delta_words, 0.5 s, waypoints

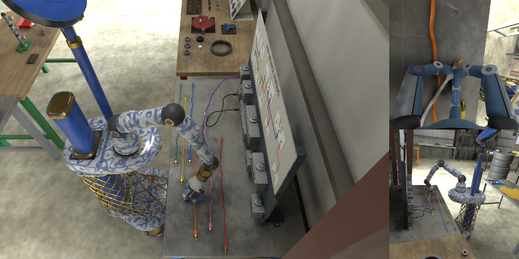R -75 1294 505, -48 79 -39, -85 -31 42, 7, tips 0 -13 134, 6 4 128, -9 11 135. Base. Camera 1305, -2 81 59, 100 3 0

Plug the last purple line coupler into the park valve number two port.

R left 2 down 4 tipleft 1 open 20t500488500i512506503m489502498 B500500500
